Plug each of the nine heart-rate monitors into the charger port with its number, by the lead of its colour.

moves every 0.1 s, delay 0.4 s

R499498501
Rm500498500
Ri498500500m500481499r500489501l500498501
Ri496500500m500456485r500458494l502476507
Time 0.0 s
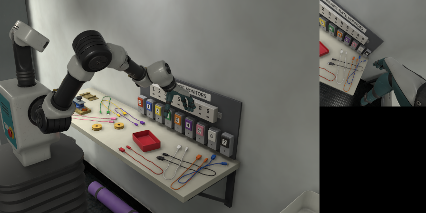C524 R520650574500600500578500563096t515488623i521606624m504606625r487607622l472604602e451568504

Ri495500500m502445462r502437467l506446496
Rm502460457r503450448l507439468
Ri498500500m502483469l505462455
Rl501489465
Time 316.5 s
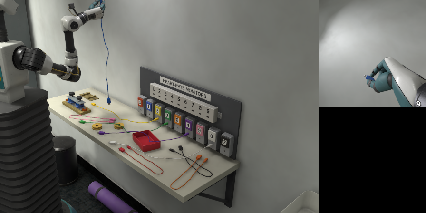C524 R418564760521450584598505479001t517535625i516557625m507545563r490544555l478542551e370665739

R485501542498482506500t503521492i504479491
R485502542497482506500t503523490i505477489
R486506543496483506500t502522491i504478490
R488509542495484507500t503523491i505477489
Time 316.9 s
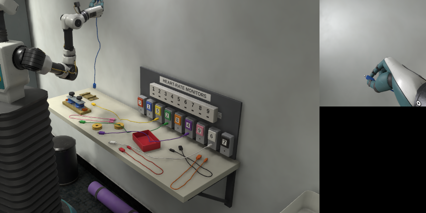C524 R412564777501450587599511505001t516536624i516557625m507545563r490544555l478542551e365663742

R489512540494485507500t503526489i505474487
R490514537494486507500t505528487i506471485
R491516533493488507500t504526489i505474487
R492516531493489507500t505528487i506472485
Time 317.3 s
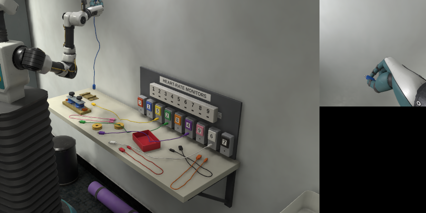C524 R406567795484453587594521528000t516536624i517557625m507545563r489543556l478542551e364661743

R492516527493490507500t504525489i505474487
R493518525493491506500t503518493i503481491m500500499
R494519520493492506500t502511496i502487495
R495519517494493505500
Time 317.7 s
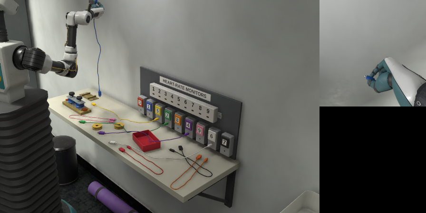C524 R403573810473458587584533542000t516536624i516557625m507545563r489543556l478542551e365660744

R496518513494495505500
R496517510494496504500
R497516506495497503500
R498514504496498502500
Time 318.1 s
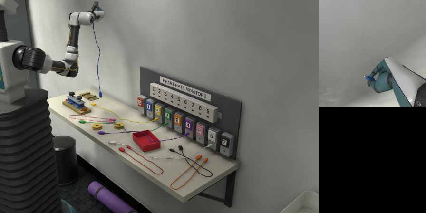C524 R401581820466464587575545549001t516536624i516557625m507545562r489543556l478542551e366659743

R498510502497499502500
R498507501497499502500
R497505500
R498503500
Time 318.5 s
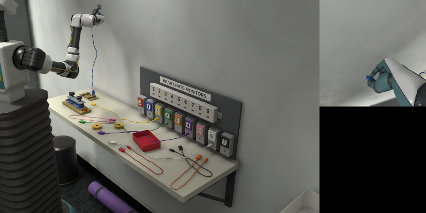C524 R400589824463468587570552549001t516535624i516557625m507545562r489543556l478542551e367661742

R498502500499500500500
hold
hold
hold
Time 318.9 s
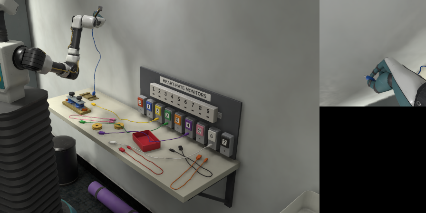C524 R400593824463470588568555548001t516535624i516557625m507545562r489543556l478542551e367662742

hold
R503498492501502499500
R508498486501504497500
R512498482501505497500
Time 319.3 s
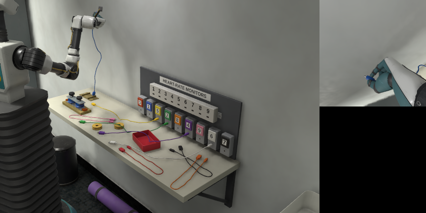C524 R400594825463470588568556548001t516535624i516557625m507545562r489543556l478542551e367662742

R512497482501505497500
R511497482501505497500
R511497483500505496500
R511497483500505496500
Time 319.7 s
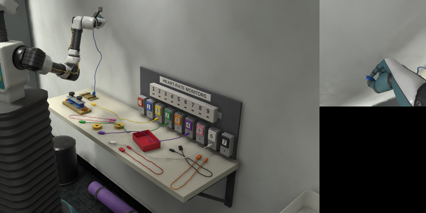C524 R402594821465471589571554545001t516535624i516557625m507545562r489543556l478542551e368663741

R511497482501505496500
R510497482501505497500
R511497482500506497500
R511497483500506496500
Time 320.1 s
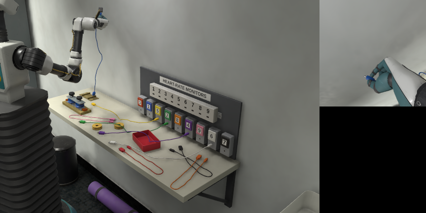C524 R407593815470471591575551541001t516535624i516557625m507545562r489543556l478542551e372666738

R511497483500506496500
R509497484500505496500
R507497485500504497500
R504498491500503498500t503513496i502488495m500500501
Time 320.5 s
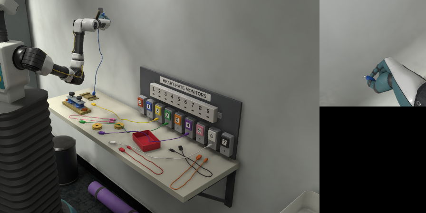C524 R414593807476472593581547535001t516535624i516557625m507545562r489543556l478542551e376668735

hold
hold
hold
hold
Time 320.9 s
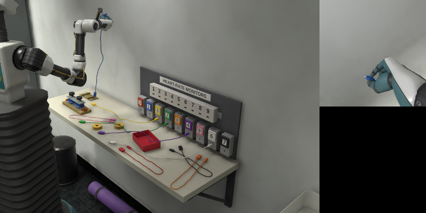C524 R418592801481473594585543529001t516535624i516557625m507545562r489543556l478542551e379669732

R506498489500504498500
R515499479499508496500
R524505469497512494500
R528512466495515493500
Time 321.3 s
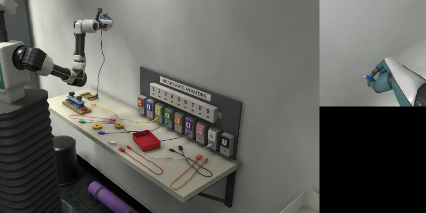C524 R418592801482474595586542529001t516535624i516557625m507545563r489543556l478542551e379670731

R528525468492515494500
R525535473489514496500
R521544480487512498500t503516495i503484494
R518547484487510499500t503514495i503486494
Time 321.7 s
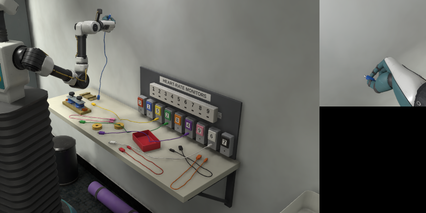C524 R426594793491477597591538517001t517535624i516557625m507545563r489543556l478542551e384671727

R515551487486508500500t502513496i502488495
R512551488486507501500t502512496i501487495
R510552489486506502500
R510552489487505503500
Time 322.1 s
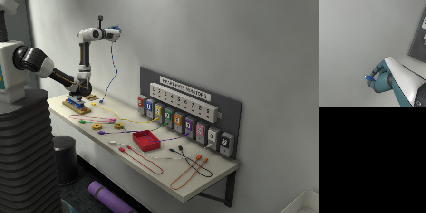C524 R437610782509492599594534494001t517536624i516557625m507545563r489543556l478542551e389679715

R509553488486505503500
R509553485486506503500
R509551483486506502500
R509549481486506502500
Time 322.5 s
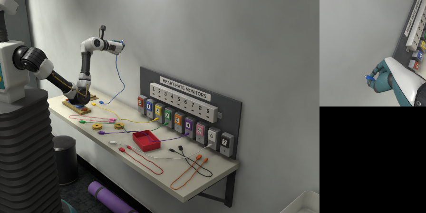C524 R443632778518511598592533480001t517536624i516557625m507545563r489543556l478542551e389687703

R509549478485507502500
R509547476484508502500
R509546474484508502500
R509545473484508502500t502514495i503486494
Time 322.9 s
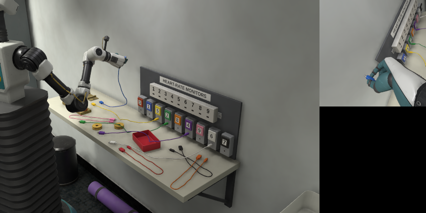C524 R448655771524530592589531466001t517536624i516557625m507545563r489543556l478542551e387693691

R509545470484508502500t502512496i502487495
R509543469484508501500
R510543467483508501500
R511542468483509501500t502514495i503486495
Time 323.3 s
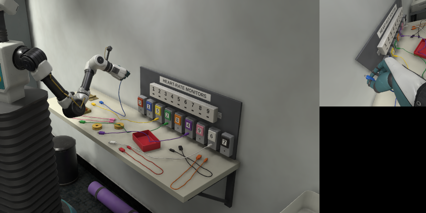C524 R452675761532550581584525451001t517536624i516557625m507545563r489543556l478542551e385696682

R512542468483509502500t502513496i502487496
R513542470484508502500t501514495i502486494
R517543472486507502500t501512496i501487495
R521544475487506502500i502487495
